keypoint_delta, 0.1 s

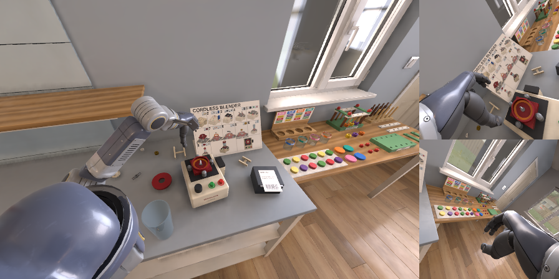R 495 317 142, 19 94 29, 53 -34 77, 26, tips 15 26 125, 24 68 126, 6 67 125, -10 40 66, -21 39 60. L -78 364 470, 8 97 21, -35 23 -91, 84, tips 15 2 124, 24 -96 125, 6 -96 125, -10 -41 66, -21 -39 59. Base. Head 30 39. Camera 657, 0 64 77, 100 0 0

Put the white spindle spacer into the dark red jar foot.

R498499501498502497502499504t500500501i500501500m500500500l500500500 L498501501499501496502499505t500501500i500500500m500501500r500500500l500500500 B475529453
